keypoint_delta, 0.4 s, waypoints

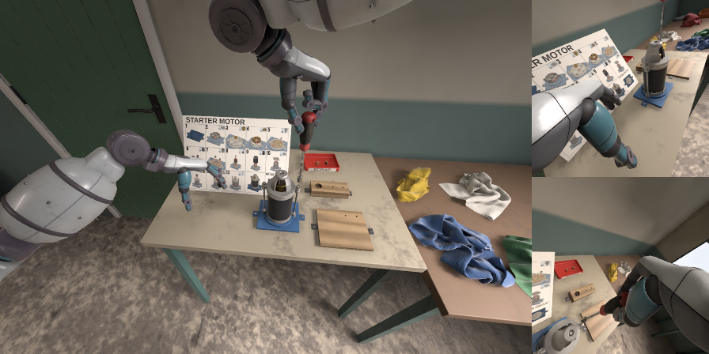R 99 225 431, 18 98 -8, 89 -13 44, 14, tips 18 34 154, 23 80 155, 9 56 79. L -197 484 432, 23 95 -20, -65 0 -76, 111, tips 21 8 153, 34 -123 155, 9 -124 154. Base. Camera 610, 0 69 73, 100 0 0

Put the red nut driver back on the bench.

R502496500513498507489501496t503529491i504475491m500500500 L500500500497500497503500504t500499500i500500500m500500500 B500500500
